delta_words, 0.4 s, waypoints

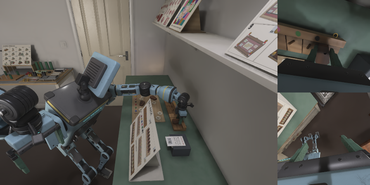R -318 408 292, 0 100 0, -47 0 -88, 110. L 318 740 819, -1 100 0, 4 0 -100, 39. Base. Camera 793, 0 51 86, 100 0 0

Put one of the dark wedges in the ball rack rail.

R right 0 tipaway 0 L down 11 tipaway 1 close 39 B500499500
